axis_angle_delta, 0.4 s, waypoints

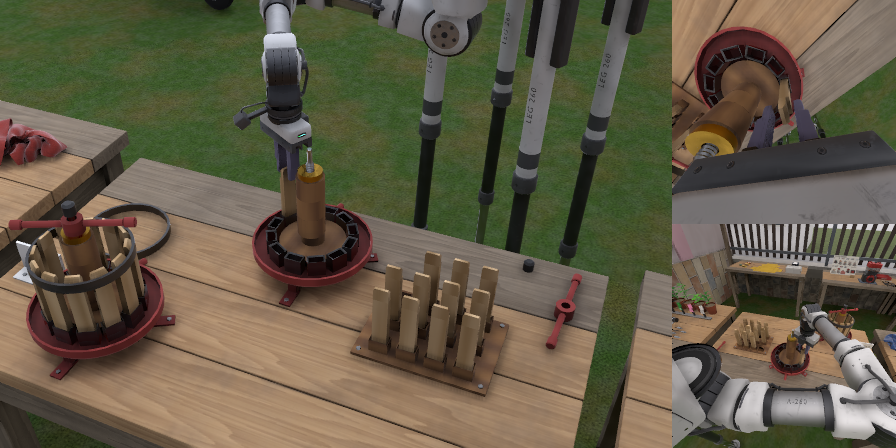R 663 -9 193, 0 0 -100, -2 -100 0, 28. Base. Camera 1329 1016 1016, -48 -62 -62, -79 61 -1

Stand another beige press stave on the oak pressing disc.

position: -4.8 2.2 3.8; rotation: 0.02 -0.01 -1.00 4.1
base: 0.0 0.0 0.0
